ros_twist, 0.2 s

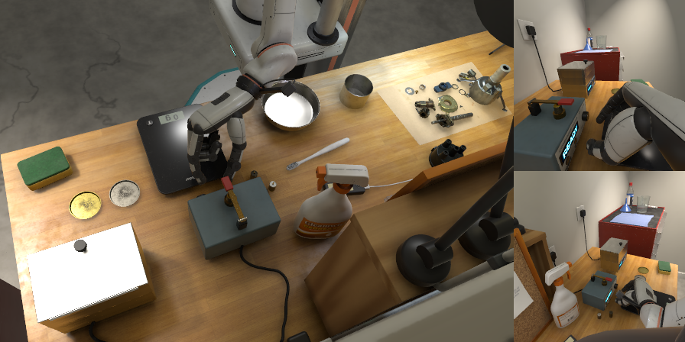R 370 475 50, 23 62 -75, 97 -13 19, 21, tips 22 37 176, 22 97 178, 9 61 105, -14 57 93, -31 55 85. Camera 525 878 854, -27 -41 -87, -92 38 10

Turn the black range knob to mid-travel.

twist: {linear: {x: 0.085, y: 0.011, z: 0.000}, angular: {x: 0.04, y: -0.53, z: 0.28}}
gripper: {position: 0.021}
thumb: {thumb_x: 0.000, thumb_y: 0.000, thumb_z: 0.000}
index: {index_x: 0.000, index_y: 0.000, index_z: 0.000}
middle: {middle_x: 0.000, middle_y: 0.000, middle_z: 0.000}
ring: {ring_x: 0.000, ring_y: 0.000, ring_z: 0.000}
little: {little_x: 0.000, little_y: 0.000, little_z: 0.000}
